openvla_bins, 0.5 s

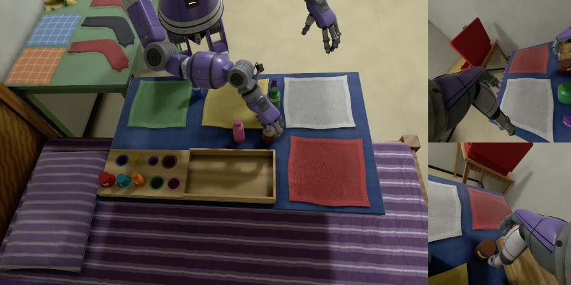R 188 -59 1044, 13 50 85, 67 59 -45, 65, tips 15 7 124, 24 87 126, 6 87 125, -10 41 66. L 348 -347 1029, 13 50 85, -57 -67 48, 96, tips 15 12 123, 21 -106 124, 4 -106 125, -13 -107 122. Base. Camera 992, -13 -50 -85

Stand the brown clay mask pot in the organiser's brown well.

133 132 139 127 128 127 175 128 128 128 128 128 128 128 128 128 128 128 128 128 128 128 128 128 128 255 128 128 128 128 128 128 128 128 128 128 128 128 128 128 128
